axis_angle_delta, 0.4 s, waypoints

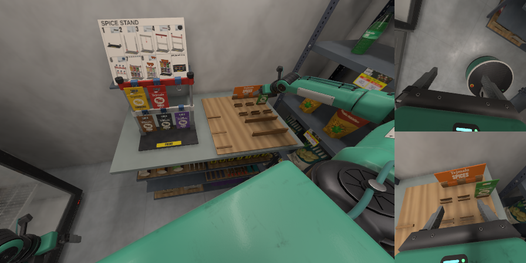R 600 -708 1029, 68 -20 -71, -29 -96 -1, 83. L 343 438 823, 0 0 -100, 0 -100 0, 110. Base. Head -26 49. Camera 124 -34 1489, 59 -28 -75, -43 -90 0

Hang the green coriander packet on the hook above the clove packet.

right position: 1.7 -10.6 -3.6; rotation: -0.28 -0.96 -0.02 0.5
left position: 0.0 0.0 0.0
base: 0.0 0.0 0.0
head: 0.1 0.1
